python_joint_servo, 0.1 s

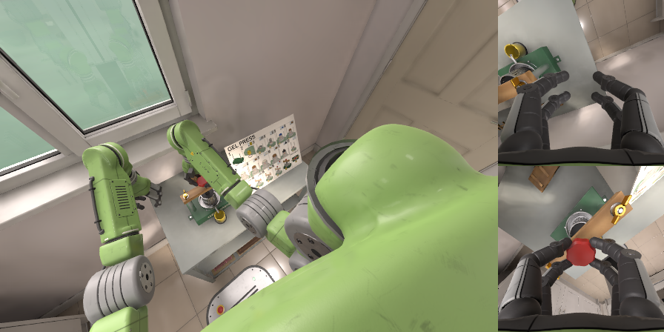R joints -9 -12 80 45 122 146 -94, 509 -129 233, 0 0 -100, -71 -70 0, 25, tips 19 -21 146, 18 20 146, -18 20 146, -18 -21 146. L joints -15 5 65 41 121 146 19, 549 74 235, 0 1 -100, 46 89 0, 35, tips 19 25 146, 18 -26 146, -18 -25 146, -18 26 146. Torso joints 774. Base. Camera 92 -46 852, 47 -36 -81, -61 -79 0
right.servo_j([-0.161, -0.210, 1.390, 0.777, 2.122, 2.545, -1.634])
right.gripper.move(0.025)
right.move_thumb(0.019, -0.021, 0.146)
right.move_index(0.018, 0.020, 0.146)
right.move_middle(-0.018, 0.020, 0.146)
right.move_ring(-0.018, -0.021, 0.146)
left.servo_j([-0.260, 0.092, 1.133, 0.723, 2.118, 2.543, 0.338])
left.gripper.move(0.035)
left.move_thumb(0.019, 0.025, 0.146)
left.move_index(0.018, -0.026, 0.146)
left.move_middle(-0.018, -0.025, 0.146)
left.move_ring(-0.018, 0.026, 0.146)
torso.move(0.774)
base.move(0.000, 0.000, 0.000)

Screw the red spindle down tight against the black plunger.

right.servo_j([-0.162, -0.171, 1.294, 0.874, 2.040, 2.643, -1.173])
right.gripper.move(0.010)
right.move_thumb(0.018, 0.002, 0.136)
right.move_index(0.018, -0.012, 0.130)
right.move_middle(-0.018, -0.013, 0.130)
right.move_ring(-0.018, 0.012, 0.130)
left.servo_j([-0.260, 0.092, 1.132, 0.723, 2.118, 2.543, 0.338])
